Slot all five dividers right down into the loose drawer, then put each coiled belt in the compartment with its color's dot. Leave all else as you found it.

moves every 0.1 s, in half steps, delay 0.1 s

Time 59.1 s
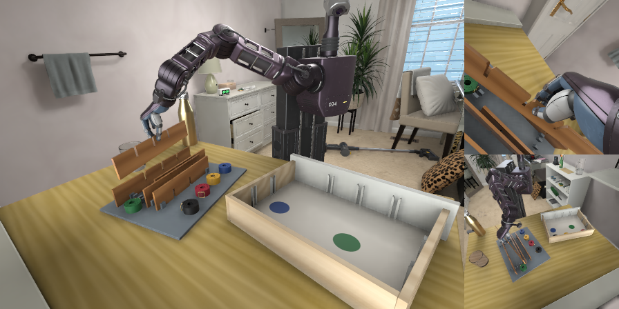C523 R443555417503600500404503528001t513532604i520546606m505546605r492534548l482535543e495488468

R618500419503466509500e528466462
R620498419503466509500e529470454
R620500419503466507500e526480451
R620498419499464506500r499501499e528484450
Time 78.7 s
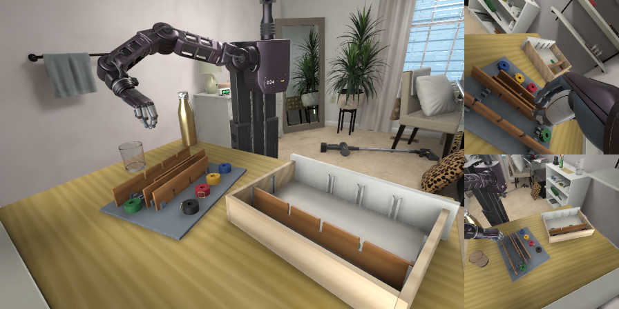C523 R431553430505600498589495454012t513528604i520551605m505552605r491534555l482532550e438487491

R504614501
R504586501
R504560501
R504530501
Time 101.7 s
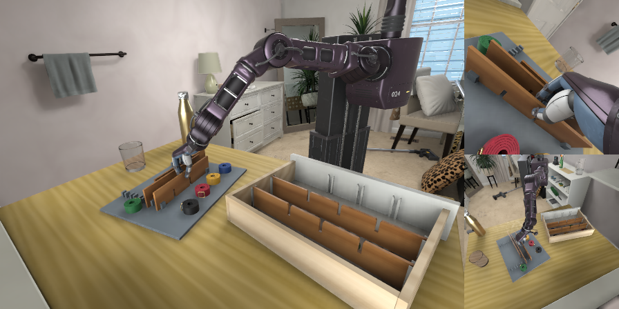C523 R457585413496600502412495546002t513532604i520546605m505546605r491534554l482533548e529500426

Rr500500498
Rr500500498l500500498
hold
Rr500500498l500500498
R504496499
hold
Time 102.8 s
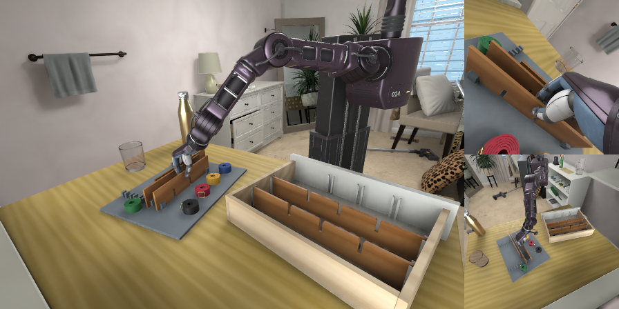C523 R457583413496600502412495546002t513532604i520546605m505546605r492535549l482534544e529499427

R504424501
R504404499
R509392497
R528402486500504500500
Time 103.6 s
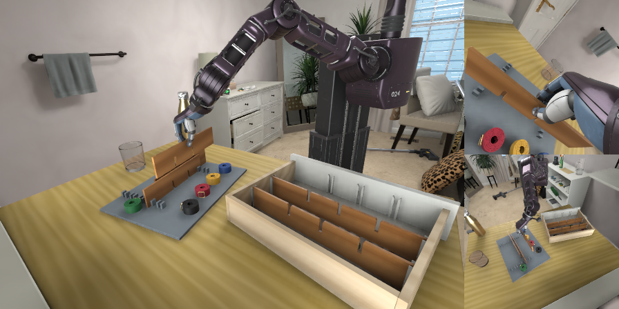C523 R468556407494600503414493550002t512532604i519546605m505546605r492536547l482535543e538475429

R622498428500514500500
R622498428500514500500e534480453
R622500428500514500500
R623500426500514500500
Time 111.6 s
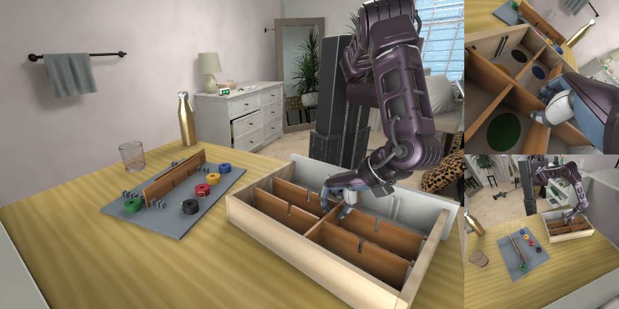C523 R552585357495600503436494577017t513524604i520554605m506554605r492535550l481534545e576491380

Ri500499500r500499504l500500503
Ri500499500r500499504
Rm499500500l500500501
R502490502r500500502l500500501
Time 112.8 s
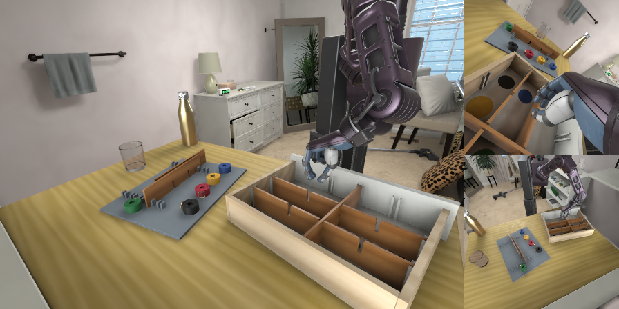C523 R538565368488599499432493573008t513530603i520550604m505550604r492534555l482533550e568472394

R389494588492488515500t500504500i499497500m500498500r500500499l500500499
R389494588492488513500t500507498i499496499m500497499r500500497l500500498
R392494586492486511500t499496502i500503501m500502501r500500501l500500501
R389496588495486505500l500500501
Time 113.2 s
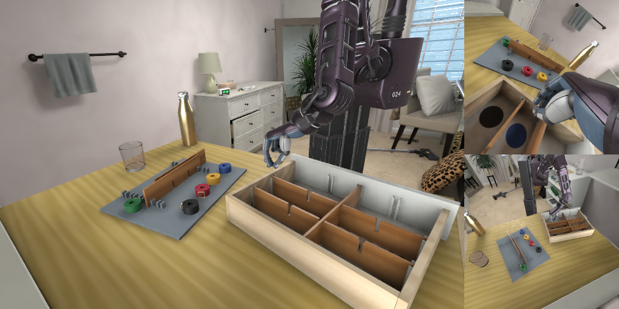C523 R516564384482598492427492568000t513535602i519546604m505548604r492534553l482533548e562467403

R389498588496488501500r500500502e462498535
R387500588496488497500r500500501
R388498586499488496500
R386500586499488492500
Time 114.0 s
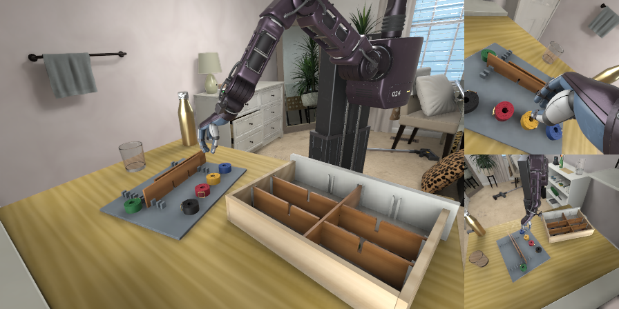C523 R474564416496599488416503555012t512527605i519551605m505551605r492534556l482533550e540472428

R384504583509486479500
R397518575509486481500
R420542559506488485500
R450556535504492490500
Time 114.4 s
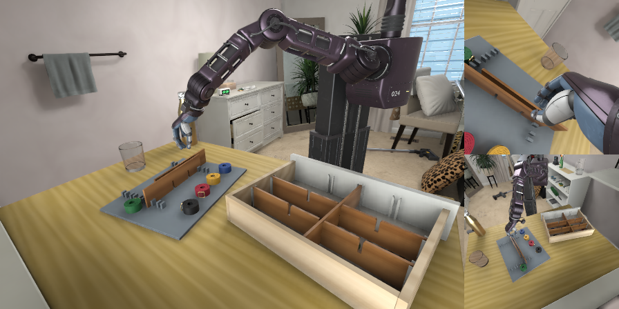C523 R454568431510599493413512548012t512527605i519551605m505551605r492534556l482533550e528490444

R476554512503496496500
R494534501
R502514498
hold
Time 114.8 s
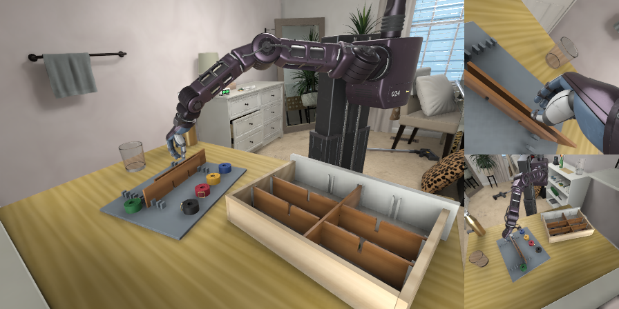C523 R451576432512599494412514546012t512527605i519551605m505551605r492534556l482533550e526500444

hold
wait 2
R504498499
R506498499
R507498497
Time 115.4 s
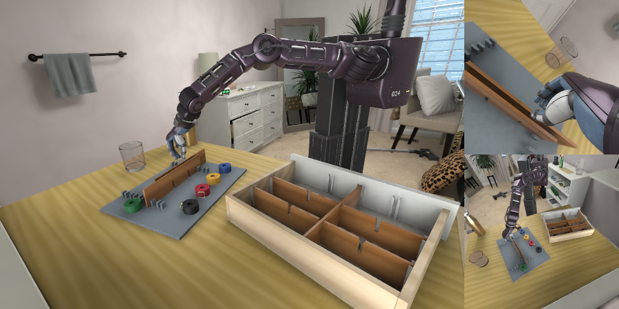C523 R451576432512599494412513546012t512527605i519551605m505551605r492534556l482533550e526500444

R507498497
hold
hold
hold
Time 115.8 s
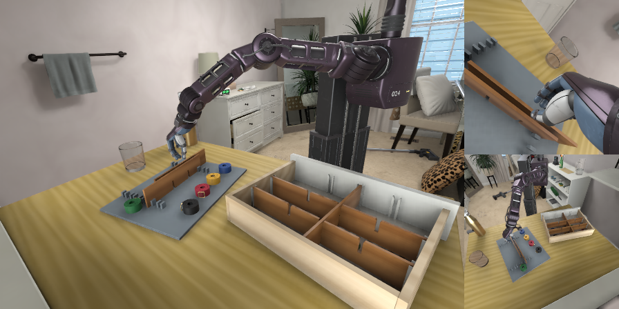C523 R452577432512599494412513546012t512527605i519551605m505551605r492534556l482533550e526499444

R504506501
R504514501
R504520501
R502522500
R500518500
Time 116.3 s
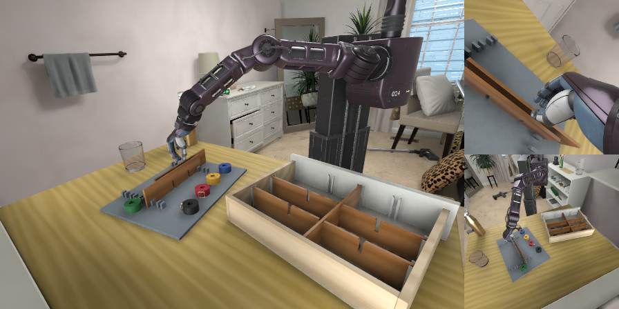C523 R451579432512599494412513546012t512527605i519551605m505551605r492534556l482533550e525502444

R502518498
R500522498t500499500
R500526498
R498530498
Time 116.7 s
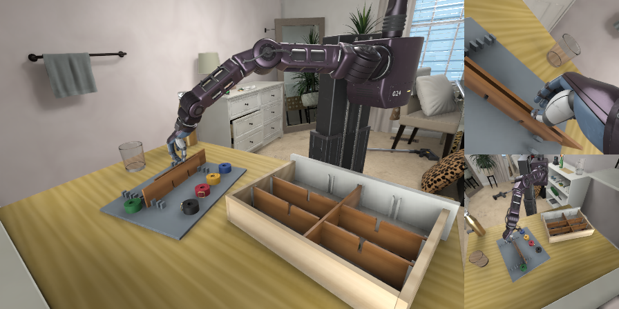C523 R451580433511599493412513546012t513527604i519551605m505551605r492534556l482533550e525505444

R499532496t499503501i500495500m500495500
hold
R503534492i500494500m500494500
Rt499506500i500494500m500494500
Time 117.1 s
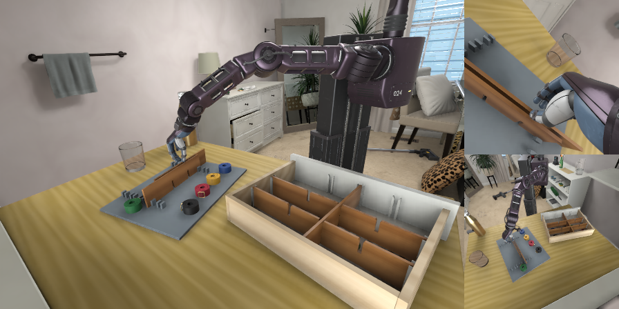C523 R450580434511599493412514546009t514526605i520547606m505547606r492534556l482533550e525506444

Rt499507500i500495500m500495500
R503536492t498507499
Rt498508499
Rt498506498i500498499m500499499
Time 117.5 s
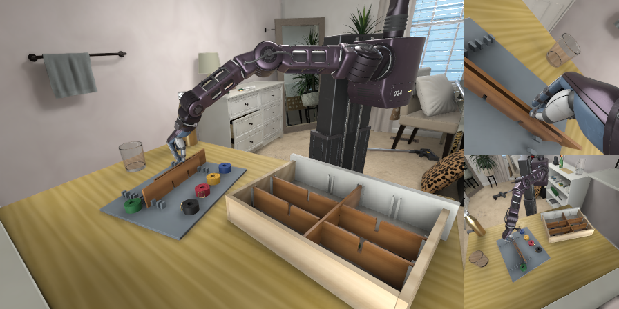C523 R451580434511599492412514546001t515528606i520542606m505542606r492534556l482533550e525506444

Rt499510497i499496499m500497498r500500499l500500499
R501532492t500508497i499495498m500496498r500500497l500500498
Rl501500498
Rl501500498
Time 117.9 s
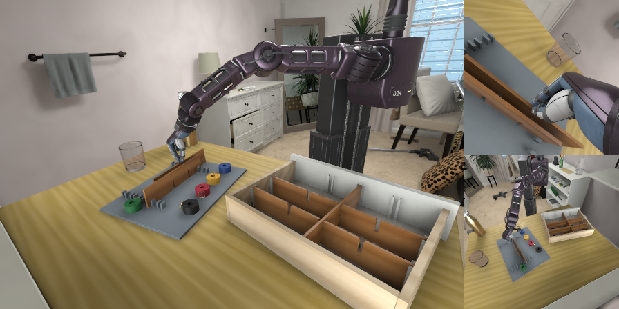C523 R450580434511599493412513546000t514533604i520542605m505542605r492534554l482533549e525506444

Rr500500498l501500498
hold
hold
R504514490r500501498l500501499
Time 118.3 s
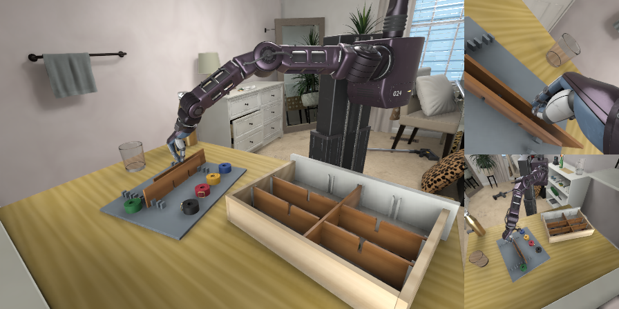C523 R450580434511599494412513546000t514533604i520542605m505541605r492533552l483533546e525506444

R504492490
R503456492
R505416497
R515388496501500504500t500508498i499497499r499501499l500500499
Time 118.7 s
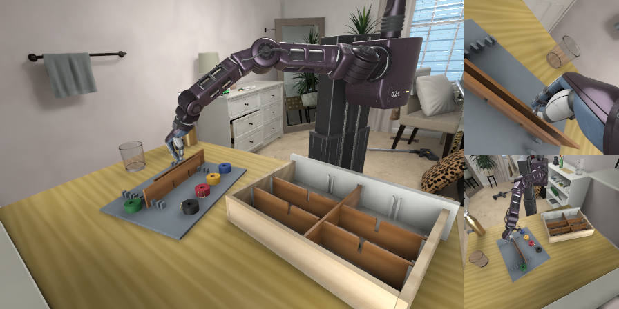C523 R450574432512599494412513546000t513534604i520541605m505540604r492534550l482534546e526499445

R528384490501502504500t500509497l500501499
R556412466503506507500t501509497i498496498m499497498r500501498l500501498e536404479
R584444440505510509500
R611474420506512511500r500501498
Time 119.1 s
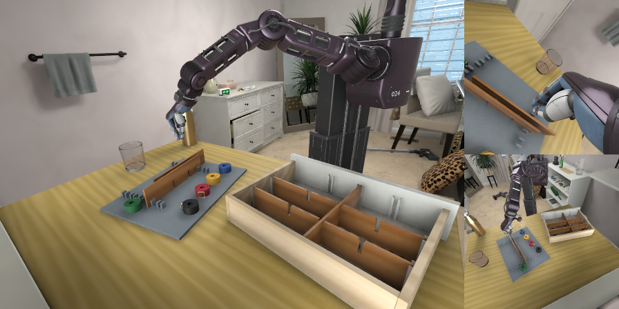C523 R459556427507600496413508549000t513535604i519541605m505540604r492535548l482535544e533480442

R625490414508514513500i499495498l500500499
R629498413508516513500t500502499i500498499m501500500
R627500414506516511500r500500501l500500501
R627500414505516509500r500499502l500499502
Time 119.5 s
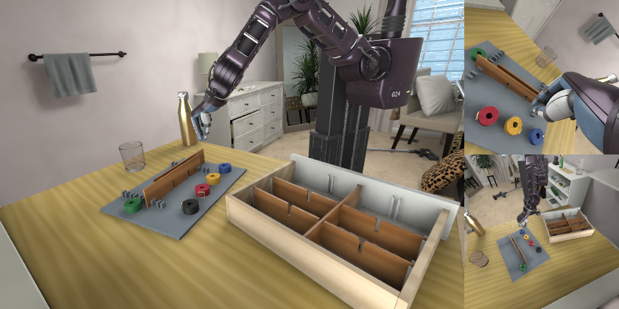C523 R481555411498600501418498557000t513534604i520541605m505541605r492536547l482535543e546467425

R625500414505514507500
R625500414503514505500r500499502l501499502
R625502412502516502500e552494439
R625504414500516500500e535502455
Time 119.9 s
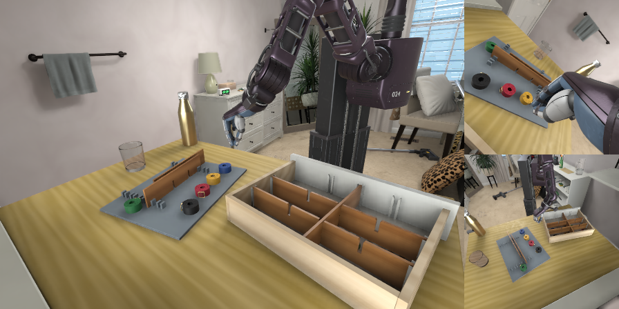C523 R504555395494600505424492564000t513534604i520541605m506541605r492535550l482534546e557463412

R625504414498516498500e517510468
R625502414499516496500e513514470
R620504417497516495500
R609520426496514497500
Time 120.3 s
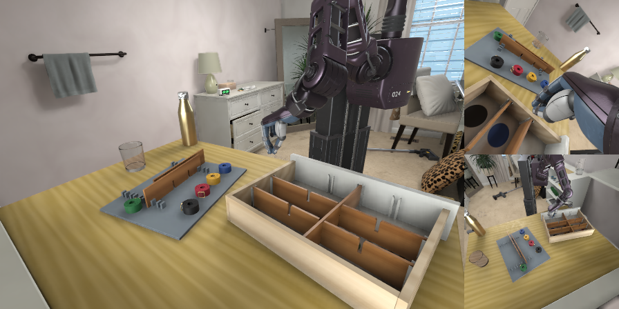C523 R527556379495600505431493572000t513534604i520541605m506541605r492535550l482534546e562465404

R588536439496512497500
R554546462
R523546483
R505530497
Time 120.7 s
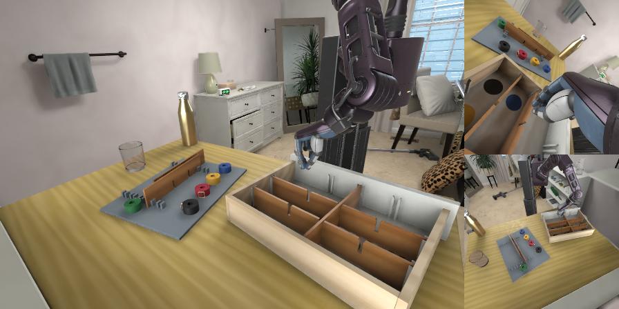C523 R539564371496600505434494575000t513534604i520541605m506541605r492535550l482534546e566471396

hold
hold
hold
hold
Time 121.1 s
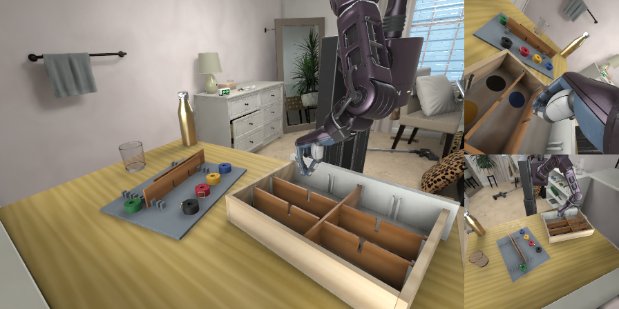C523 R539565371497600504434495575000t513534604i520541605m506541605r492535550l482534546e565472395

R500498502
R497500504
hold
hold
hold
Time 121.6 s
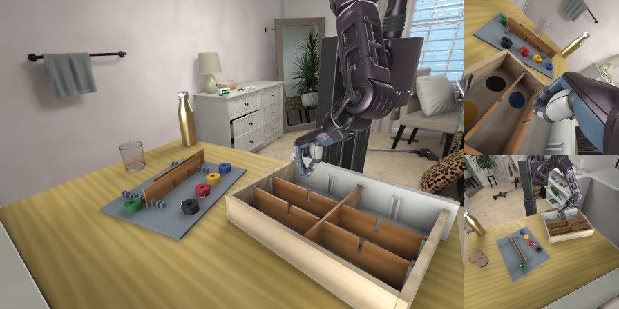C523 R539565371497600504434495575000t513534604i520541605m506541605r492535550l482534546e565472395

hold
R490498511500500502500
R475496520497498504500t500501500i500501500m500502500r500500502l500500501
R452496537497494508500t500496501i501506501m500507501
R431496552494490511500t500493501i500508501m500511501l500500501e488482524
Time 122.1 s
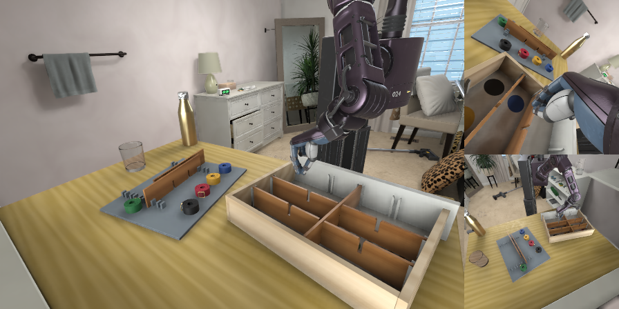C523 R534565374494600503433494574000t513534604i520543605m506543605r492535552l482534547e564471397

R411494567494488513500i500509500r500500502l500500501e485480530
R400494574492488513500t500495500l500500501e483480532
R395494577492486513500m500502500r500500502l500500501e477486533
R390494580492486511500l500500501e475492533
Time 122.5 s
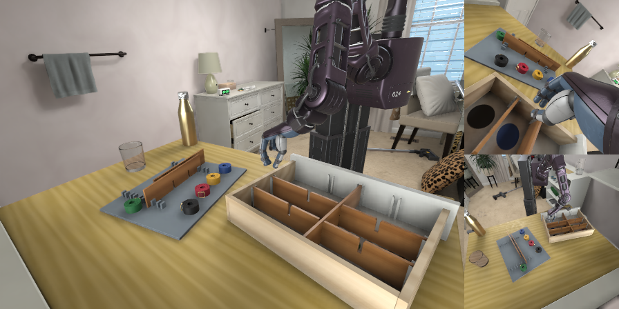C523 R516564387487599497428492569013t513527604i520552605m506552606r492535554l482533548e560467403

R390494580493486509500r500500501l500500501
R390496580493486505500l500500501
R391498578494486501500r500499501
R391498578496486499500
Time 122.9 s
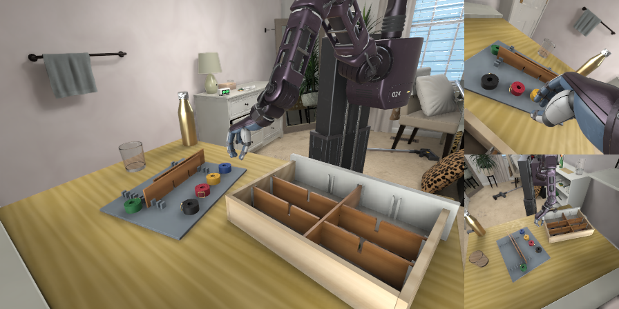C523 R495564402485598491422494563013t513527604i520552605m506552606r492534555l482533549e554467411

R389498578497486493500l501500501
R387498578500486490500
R385500577500486484500
R383502577505484479500l500499501
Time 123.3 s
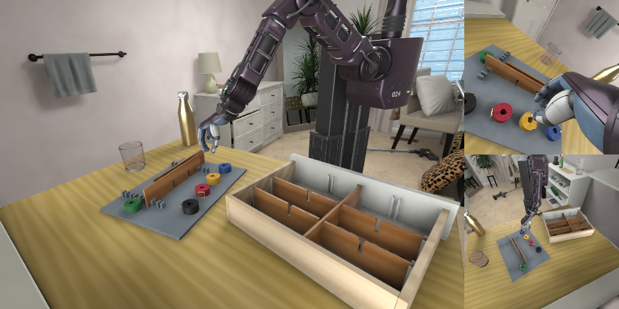C523 R474564416493599489417500555013t513527604i520552605m506552606r492534555l482533550e541472426

R385506575506484475500
R392514572506484475500
R416536558505488481500
R446558536504490486500
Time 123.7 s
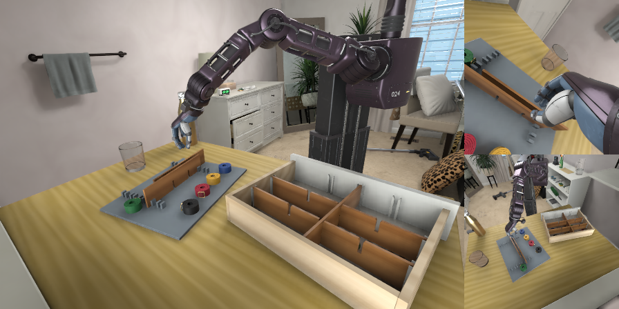C523 R454567430510599492413512547013t513527604i520552605m506552606r492534555l482532551e528491445

R476560512
R494546501
R502524498
hold
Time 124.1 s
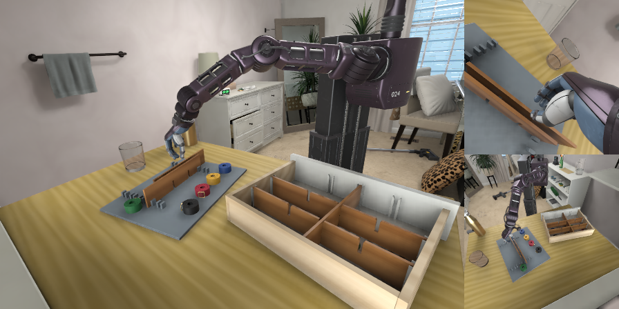C523 R450577432513599493412515545013t513527604i520552605m506552606r492534555l482532551e525502444

hold
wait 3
R506496499
hold
hold
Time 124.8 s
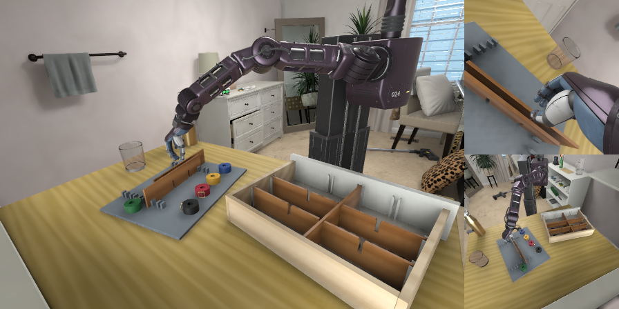C523 R450577432513599493412514545013t513527604i520552605m506552606r492534555l482532551e525502444

R506498499
hold
hold
R504506499
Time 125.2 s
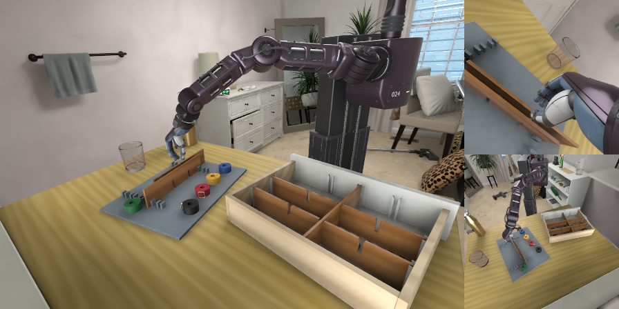C523 R451577432512599493412514545013t513527604i520552605m506552606r492534555l482532551e525502444

R504514499
R506518499
R504514499
R502508500
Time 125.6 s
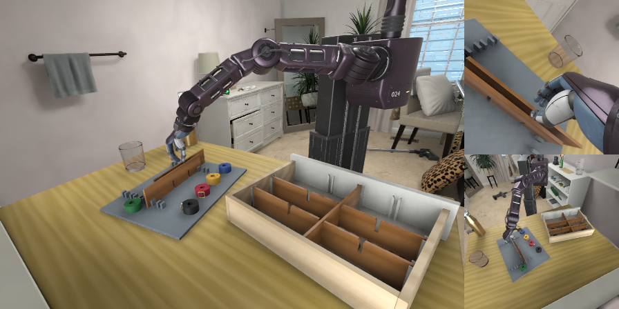C523 R451580432513599493412514545013t513527604i520552605m506552606r492534555l482532551e525504444

R498502502
R497498504
R495498503
R497498504
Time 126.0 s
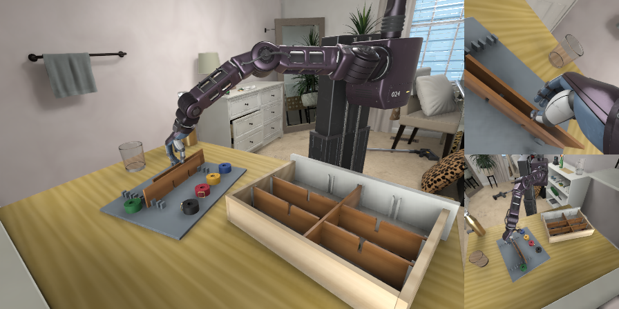C523 R449581433513599493412514545013t513527604i520552605m506552606r492534555l482532551e525506444

R500498502
hold
hold
hold
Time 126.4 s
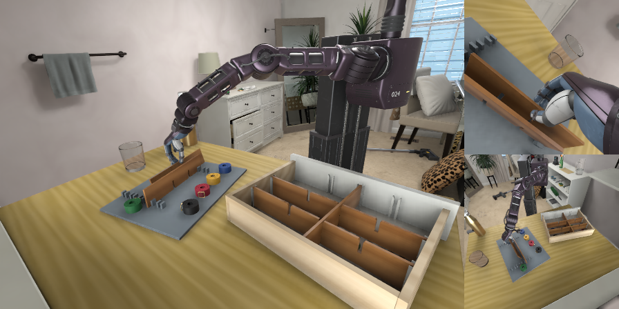C523 R449581433513599493412514545013t513527604i520552605m506552606r492534555l482532551e525507444

R502506500499500496500
R500514500497500491500
R502518500495500491500
R506516499495500491500t500504500i500496500m500494500
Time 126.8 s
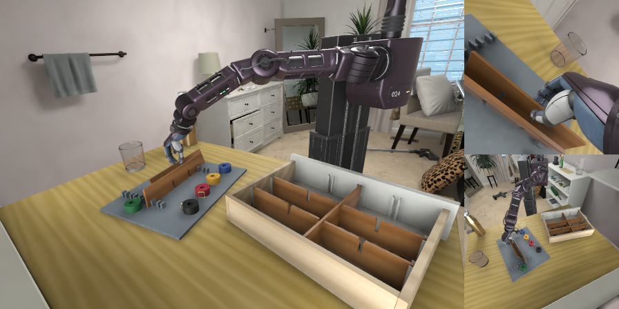C523 R448583433517598492413519545013t513527604i520552605m506552606r492534555l482532551e524513444

R508510499
R509506497t500504500i500495500m500494500
Rt500504500i500495500m500494499
Rt500501500i500495500m500499499
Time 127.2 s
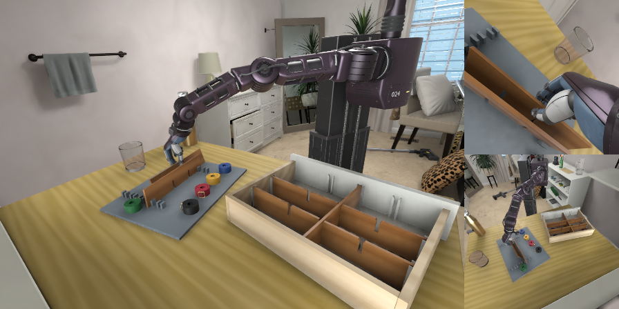C523 R448585433519598490413521545004t513530605i520547605m506546606r492534555l482532551e524516443

Rt500499500i500495500
Rt500504499i499499499m499497499l500500499
Rt501510497i499498498m499495498r500500499l500501498
Rt501515495i498497498m499493498r500500497l501500498
